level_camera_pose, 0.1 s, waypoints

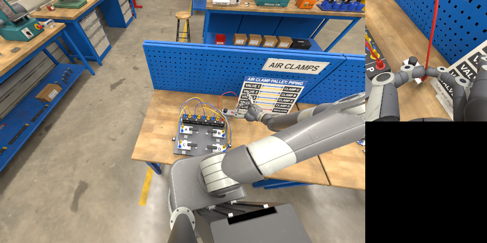R 398 742 569, -45 48 75, 71 -32 63, 0, tips 0 -14 158, 30 115 165, 0 6 160, -30 115 165. Base. Camera 894, 0 85 52, 100 0 0
R599685392455548575571468563000t500500500i500500500m500500500r500500500 B500500500

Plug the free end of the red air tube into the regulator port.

R599690400469536588592487538000t500508495i500499501m500486491r500499501
